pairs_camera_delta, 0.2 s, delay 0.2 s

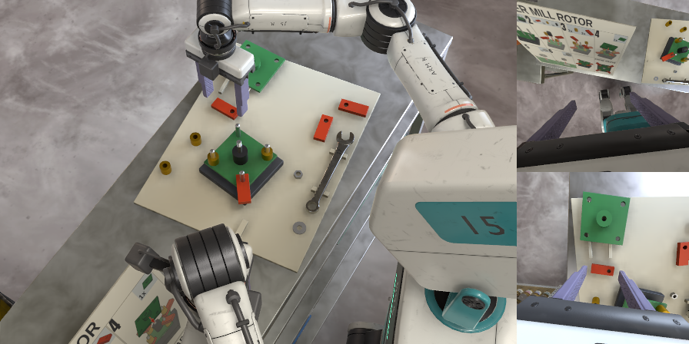R -68 -149 1429, 3 49 87, 82 48 -30, 75. L -39 210 885, 3 48 87, 23 -85 47, 128. Base. Camera 1221, -3 -49 -87

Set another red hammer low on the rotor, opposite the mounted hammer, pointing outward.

R: position x=+0 y=+11 z=+19 | L: position x=+0 y=+0 z=+0 | base forward=+0 left=+0 turn_left=+0.0
